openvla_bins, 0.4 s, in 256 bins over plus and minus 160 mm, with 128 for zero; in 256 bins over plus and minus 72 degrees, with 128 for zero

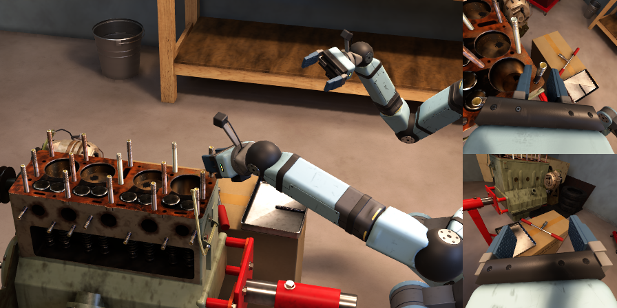R 250 -234 2237, -80 38 -47, -58 -70 42, 94. L -37 13 1745, -60 2 80, 74 -36 57, 30. Camera 2032, 2 -83 -56

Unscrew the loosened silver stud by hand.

128 128 128 128 128 128 255 128 128 128 128 128 128 0
